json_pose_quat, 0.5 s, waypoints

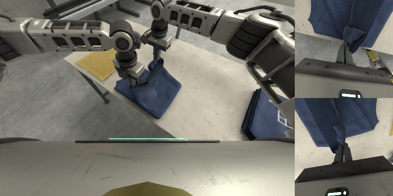R 544 -50 973, 0 0 -100, 58 82 0, 5. L 377 68 972, 0 0 -100, -57 -82 0, 2. Base. Head 0 62. Camera 104 0 1338, 47 0 -88, 0 -100 0
{"right": {"position": [0.544, -0.050, 0.973], "rotation": [0.001, 0.303, 0.953, 0.002], "gripper": 0.005}, "left": {"position": [0.377, 0.068, 0.972], "rotation": [0.001, -0.955, 0.297, -0.001], "gripper": 0.002}, "base": [0.000, 0.000, 0.000], "head": [-0.001, 1.082]}

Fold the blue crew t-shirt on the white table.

{"right": {"position": [0.541, -0.076, 0.973], "rotation": [-0.002, 0.325, 0.946, 0.001], "gripper": 0.006}, "left": {"position": [0.380, 0.049, 0.973], "rotation": [0.001, -0.946, 0.324, 0.000], "gripper": 0.000}, "base": [0.000, 0.000, 0.058]}
